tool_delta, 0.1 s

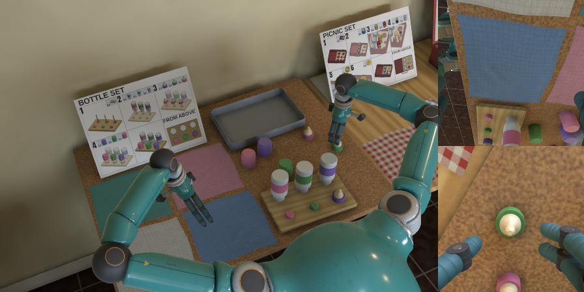R 359 1332 1283, 1 100 0, -49 0 -87, 59, tips 0 -39 145, 12 38 147, -12 36 147. L -137 1212 907, 28 95 13, -43 0 90, 126, tips 0 75 145, 12 -74 147, -12 -74 147. Base. Camera 1405, -4 73 68, 100 6 0

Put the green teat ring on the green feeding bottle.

R500500507500500500497t500503500i500497499m500497500 L500500500 B500500500
